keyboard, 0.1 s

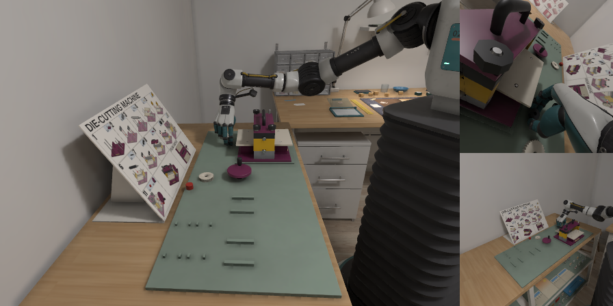R -19 431 996, 0 100 0, -17 0 -98, 18, tips 15 30 124, 24 62 126, 6 63 125, -10 40 65, -21 39 59. Base. Camera 455, -2 44 90, 100 4 0

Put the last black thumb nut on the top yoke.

> r1 x16 ring 0 0 -2 little 0 0 -2
